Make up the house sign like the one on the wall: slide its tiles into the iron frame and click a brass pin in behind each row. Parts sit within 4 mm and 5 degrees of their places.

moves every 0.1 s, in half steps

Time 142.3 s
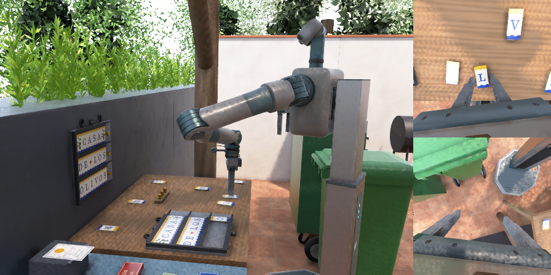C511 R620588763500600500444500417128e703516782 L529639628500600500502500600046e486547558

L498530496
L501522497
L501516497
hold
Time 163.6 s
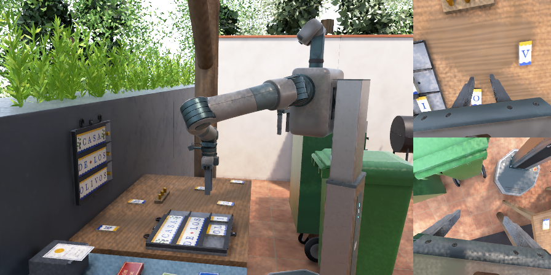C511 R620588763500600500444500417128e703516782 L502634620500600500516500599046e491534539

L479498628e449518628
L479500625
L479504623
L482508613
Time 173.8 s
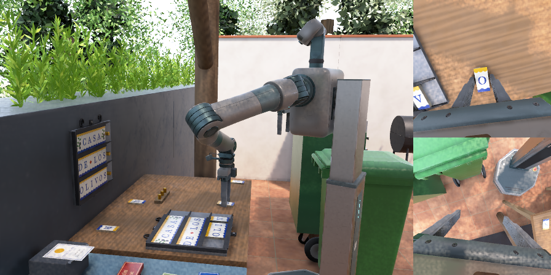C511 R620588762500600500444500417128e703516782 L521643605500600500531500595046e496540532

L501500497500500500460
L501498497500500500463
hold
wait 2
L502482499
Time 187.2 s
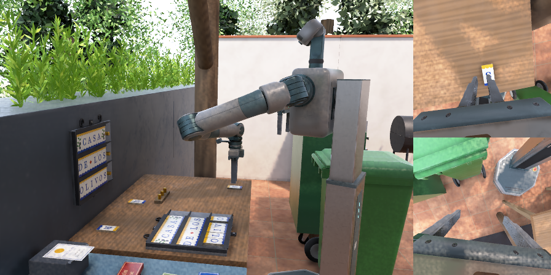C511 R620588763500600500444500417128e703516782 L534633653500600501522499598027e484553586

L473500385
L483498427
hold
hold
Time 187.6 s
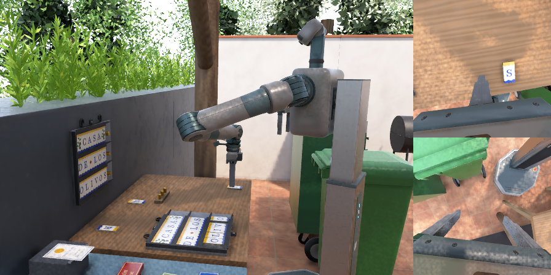C511 R620588762500600500444500417128e703516782 L531633638499600501521500598000e485550569

hold
L505498513500500500540
L510500531499500498540
L516502559499500498527
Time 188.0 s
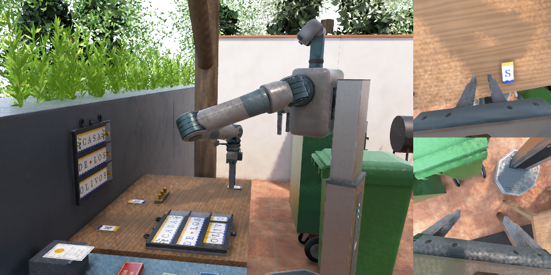C511 R620588763500600500444500417128e703516782 L531633641500600500521500598040e485551572

L522506582
L523510592
L523512588
L518512566
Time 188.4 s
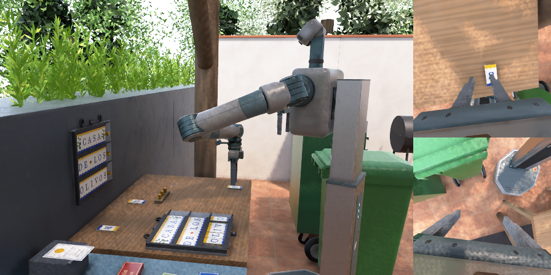C511 R620588763500600500444500417128e703516782 L535635656500600499521501598046e485555589

L512508543
L507504521
hold
hold
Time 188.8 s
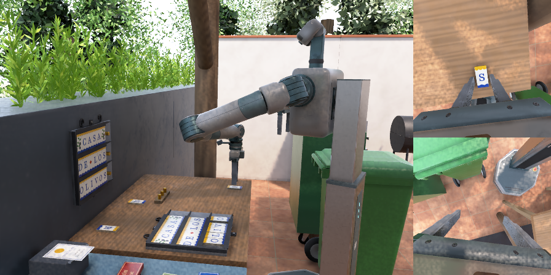C511 R620588763500600500444500417128e703516782 L536636662500600499521501598046e486556596

hold
L501510497
L500520496503502501500
L500530496
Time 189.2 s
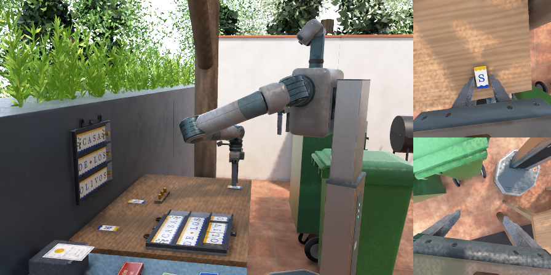C511 R620588763500600500444500417128e703516782 L536639662500600500521500598046e486557595

L500530496
L501524497
L499514498500500500500
L501508497
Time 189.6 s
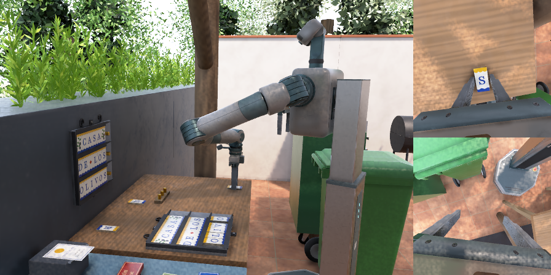C511 R620588763500600500444500417128e703516782 L536643662500600500522500598046e487560594

L501502497
hold
L501498497500500500460
L501498497500500500460
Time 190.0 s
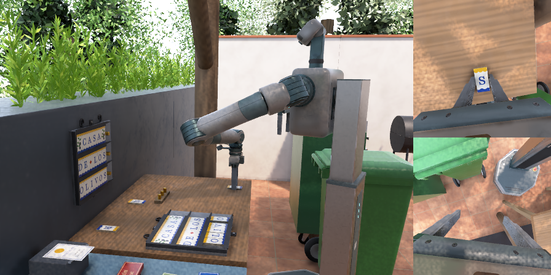C511 R620588763500600500444500417128e703516782 L536643662500600500522500598037e487560594

L501498497500500500460
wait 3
L501482497
L499464494
L493450470
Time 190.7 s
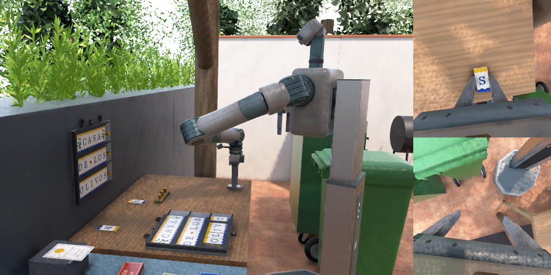C511 R620588763500600500444500417128e703516782 L536641661500600500522500598037e486559594

L484446438
L477462403500498500500
L474480382
L470494370
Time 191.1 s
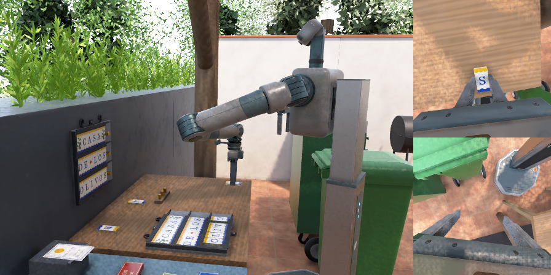C511 R620588763500600500444500417128e703516782 L533634648500600500521500598037e484553579

L469498369500498500500
L470500370500496500500
L472500369
L472498369
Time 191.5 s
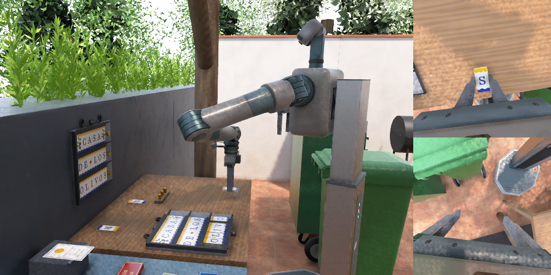C511 R620588763500600500444500417128e703516782 L527634625500600501519499598037e489546552

L469498369498498501500
L469498369497496499500
L469500369
L470502370500496500500
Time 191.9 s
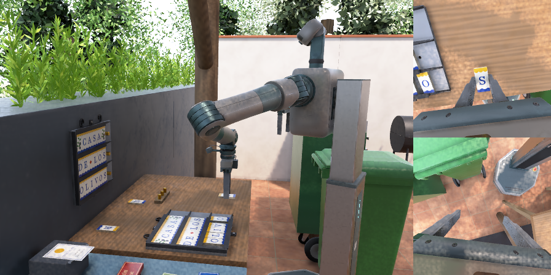C511 R620588762500600500444500417128e703516782 L522634602500600500518500598037e500536526

L471504372
L472510383
L476514397498498501500
L483514423
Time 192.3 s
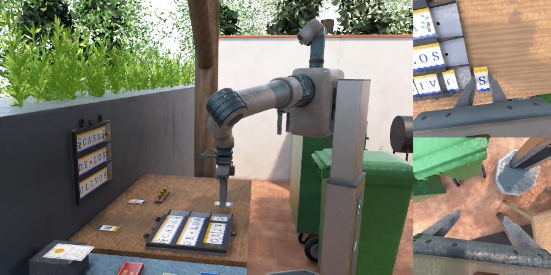C511 R620588762500600500444500417128e703516782 L517636581500600500516500599037e515525508

L487510448
L494506472
hold
hold
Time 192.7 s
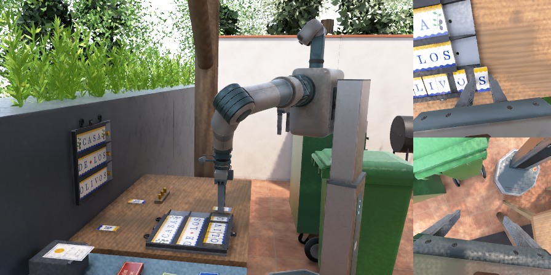C511 R620588762500600500444500417128e703516782 L515637574500600500516500599037e519522504

L502498499
hold
L502500499
L501506493503498501500
L500514484
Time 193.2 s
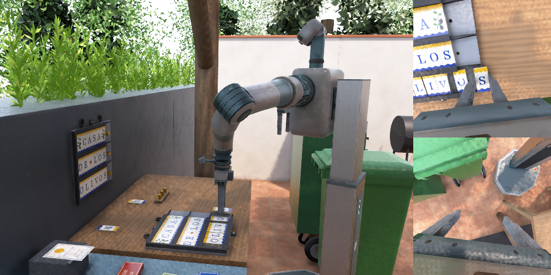C511 R620588762500600500444500417128e703516782 L515638574500600500516500599037e519522504

L498518471
L496516463500500500500
L494510455
L495504448
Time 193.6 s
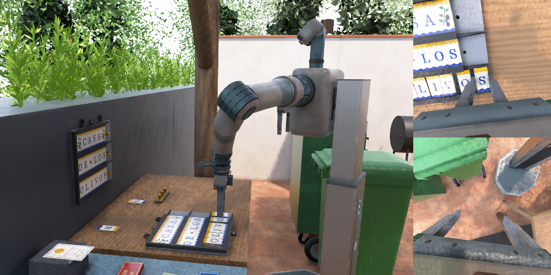C511 R620588762500600500444500417128e703516782 L514641567500600500515500599037e522521502

L494500444
L494498447
L494498455
L495498466500500500510e522490486
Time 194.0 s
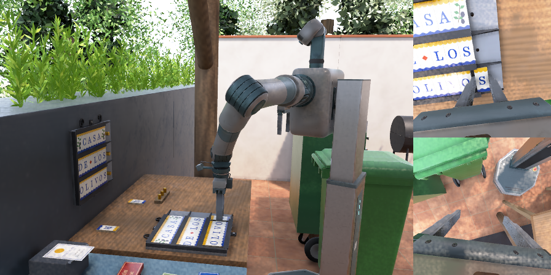C511 R620588762500600500444500417128e703516782 L513641559500600501515499599039e528516498

L498500480500500500509e513498491
hold
L501498497
hold
hold
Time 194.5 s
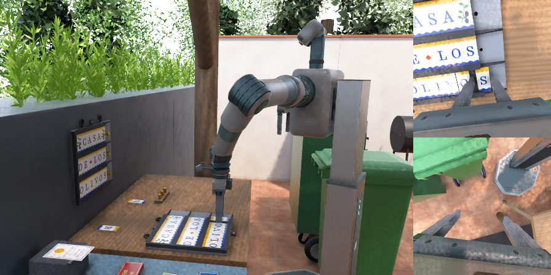C511 R620588762500600500444500417128e703517782 L513641557500600500515499599046e530516496

Re498488501 L503496501488500502500e475506516
L503492501475500504500
L500488500466500505500
L498490496466500505500
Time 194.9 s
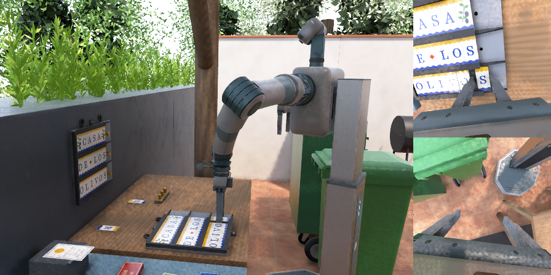C511 R620588762500600500444500417128e703515782 L513640557498599489515511598046e524518500

L497492486477500504500
L497496474
L499498469
L498498471
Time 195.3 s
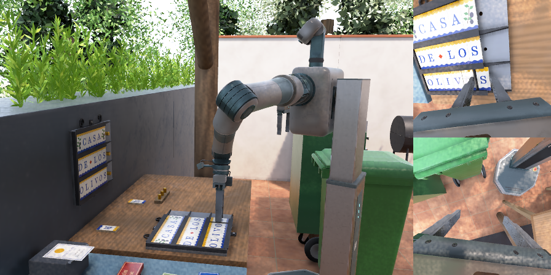C511 R620588762500600500444500417128e703515782 L512639554497598479515521597046e522520502

L500498479
L500498487
hold
hold
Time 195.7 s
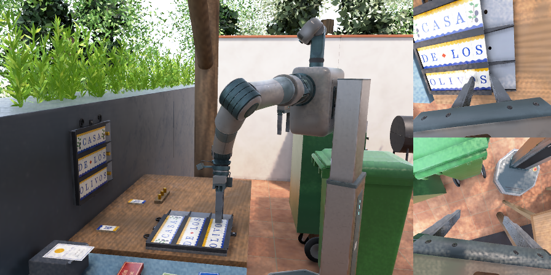C511 R620588762500600500444500417128e703515782 L512639551497598479515521597046e523519501

hold
hold
L500484500511500499500
L498466508523500496500
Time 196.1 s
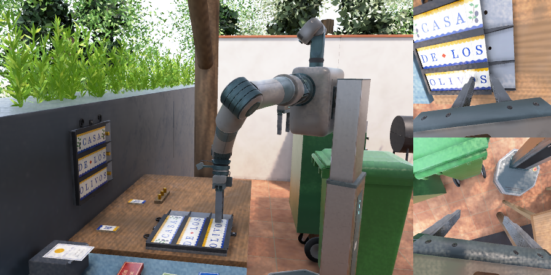C511 R620588763500600500444500417128e703515782 L512638551498598482515518597046e524518500

L480450527532500496500
L459448550532498496500
L432462571524488498500
L416480584513474500500
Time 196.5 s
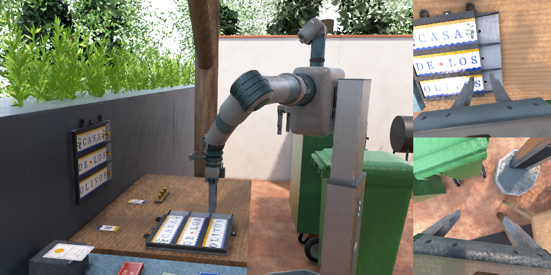C511 R621588762500600500444500417128e703515782 L504630560500600499511501599046e531513496

L407494589504452500500
L406498590500436500482
L407498589500424500500
L407498589500422500500
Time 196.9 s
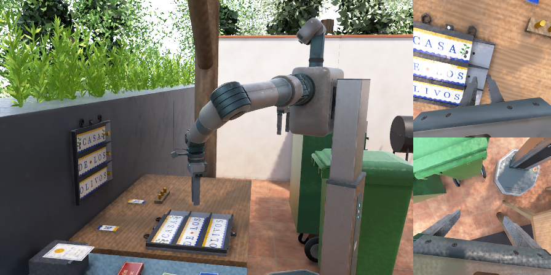C511 R620588762500600500444500417128e703515782 L487630576501600500472500596028e517521506

L407498589501420502500e421536577
L407498589499420503500
L405498588499420503500
L407498588500422500500
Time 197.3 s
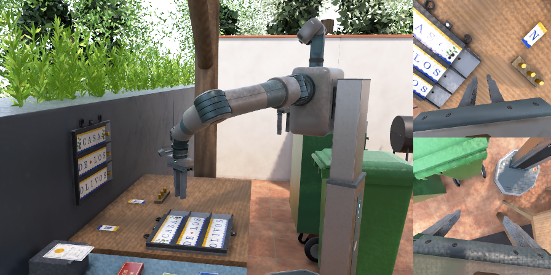C511 R620588762500600500444500417128e703515782 L472630590500600500435500576028e504527519

L407498588500422500500
L409498588500422500500
L417498582499428503500
L426500570499438503500e456518583
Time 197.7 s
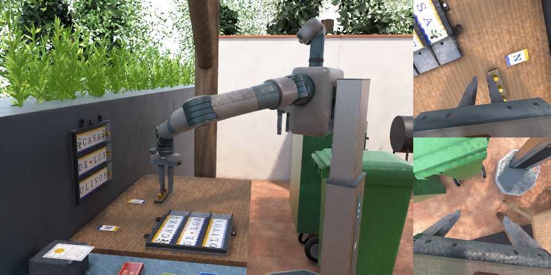C511 R620588762500600500444500417128e703515782 L454630607501600500406501533028e493532535

L445502553499454503500
L462502534501470502500
L480502518501484502500
hold
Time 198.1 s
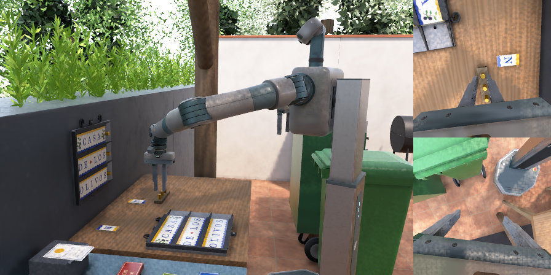C511 R620588763500600500444500417128e703515782 L447630613500600500401500516028e489534544

L500498500
hold
hold
L500512500
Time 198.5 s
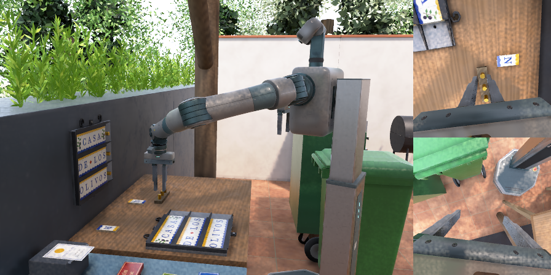C511 R620588762500600500444500417128e703515782 L447630613500600500401500515028e489534545

L498524501
L498534501
L498534501
L502528499
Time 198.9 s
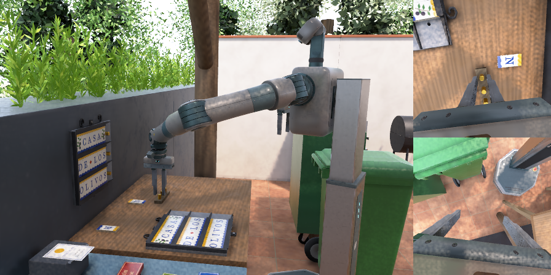C511 R620588762500600500444500417128e703515782 L447636614500600500401500516028e489536546

L502520499
L502510499
hold
hold
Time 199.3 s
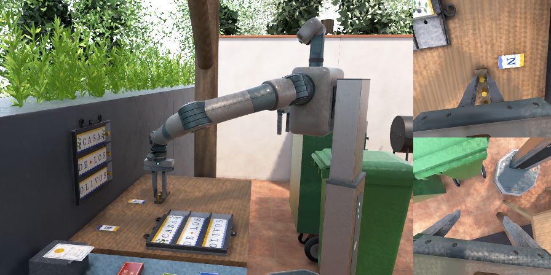C511 R620588762500600500444500417128e703515782 L447638614500600500401500516028e489538547

L502498499500500500472
hold
hold
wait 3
L502482499
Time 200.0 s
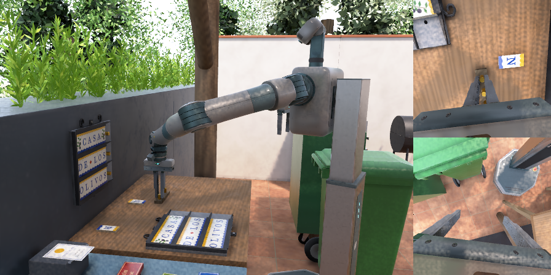C511 R620588762500600500444500417128e703515782 L447638614500600500401500516014e489538547

L503464494
L513446474
L527442449
L543458420
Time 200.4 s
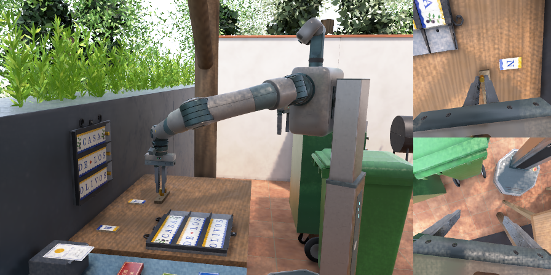C511 R620588763500600500444500417128e703515782 L449630609500600500401500515014e490534541

L553478401
L558492389
L559498386
L559500386
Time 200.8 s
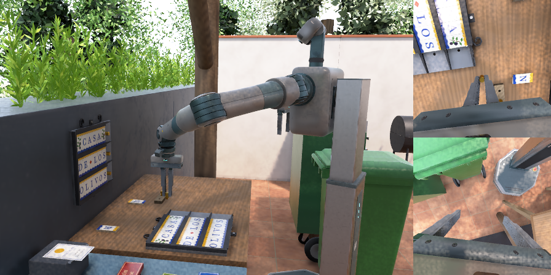C511 R620588762500600500444500417128e703515782 L458628592500600501401500516014e500529524

L560502390
L555502397
L549504410
L536504432
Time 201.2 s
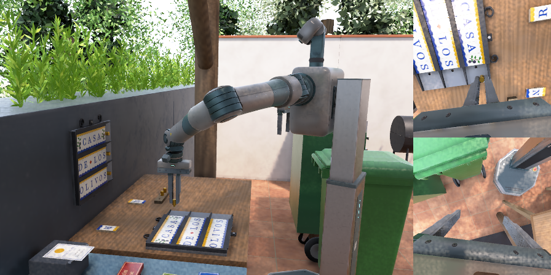C511 R620588762500600500444500417128e703515782 L468629572500600501401500516014e511523511

L525504454
L514502476
hold
hold
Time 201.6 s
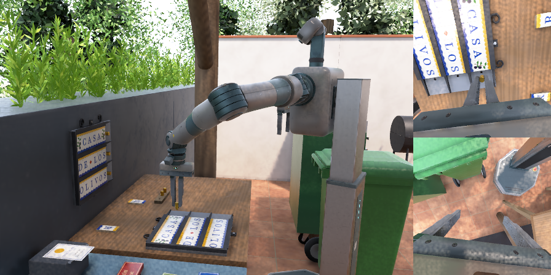C511 R620588762500600500444500417128e703515782 L470630568500600500401500516014e515521507

hold
L503508496
L503520494
L503530494
L502530495
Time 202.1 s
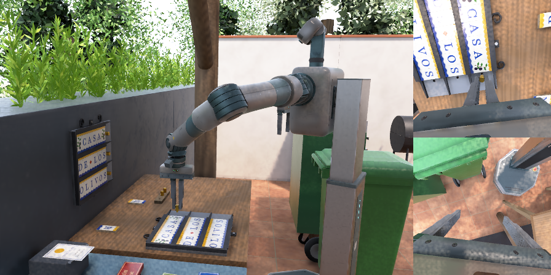C511 R620588762500600500444500417128e703515782 L471633567500600500401500515014e514522508

L501526497
L502518499
L502512499
L502508499
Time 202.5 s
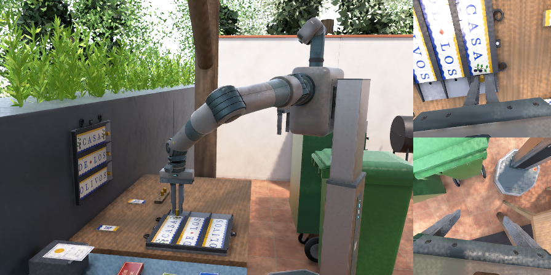C511 R620588762500600500444500417128e703515782 L471637566500600500401500516014e513524509

L502508499
L502508499
L502508499
hold
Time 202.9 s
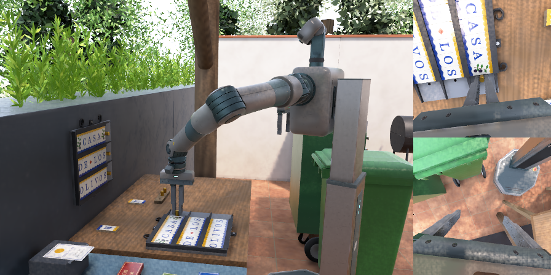C511 R620588762500600500444500417128e703515782 L471638567500600500401500515014e513524509

hold
L502510499
L501514497
L501518497
L501520497
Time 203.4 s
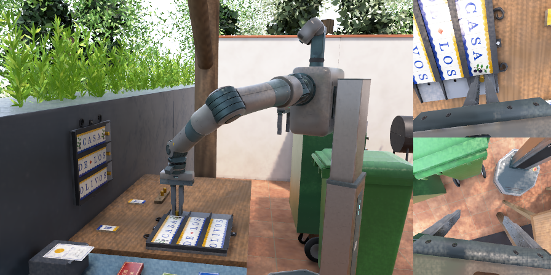C511 R621588763500600500444500417128e703515782 L471639567500600500401500515014e513524510

L501522497
L501520497
L501522497
hold
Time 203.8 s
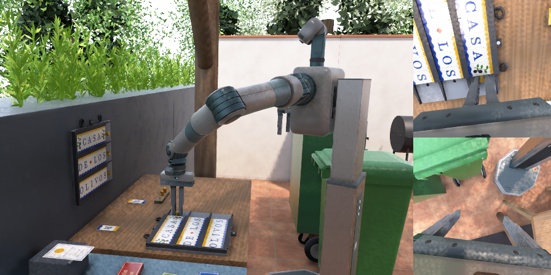C511 R621588763500600500444500417128e703515782 L471640567500600500401500515015e512525510

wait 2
L501516497
hold
L501510497
L501504497
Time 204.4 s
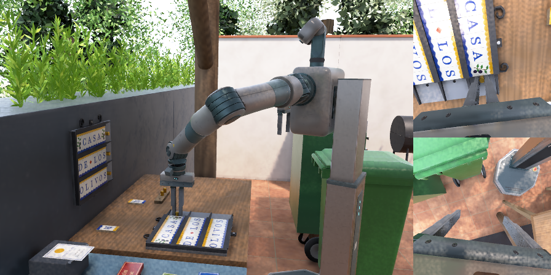C511 R621588763500600500444500417128e703515782 L471640567500600500401500515014e512525510

L501498497
L501494497
hold
hold
hold
